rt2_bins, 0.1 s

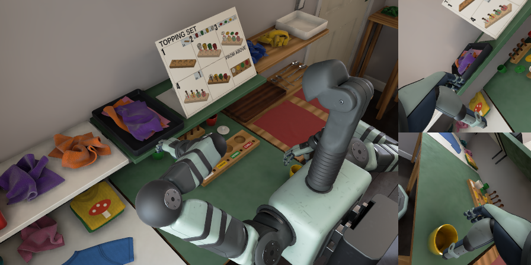R 277 -362 98, -1 1 -100, 76 65 0, 80, tips 13 -7 104, 18 86 105, 4 86 105, -11 86 102. L 451 156 390, 25 0 -97, -97 1 -25, 81, tips 12 8 104, 18 -86 105, 3 -87 105, -10 -87 103. Base. Camera -126 573 1165, 54 -49 -69, -68 -73 -1

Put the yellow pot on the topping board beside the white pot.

0 127 126 124 128 128 129 2 128 128 128 128 128 128 128 128 128 128 128 128 128 128 128 128 128 128 0 128 128 128 128 128 128 128 128 128 128 128 128 128 128 128
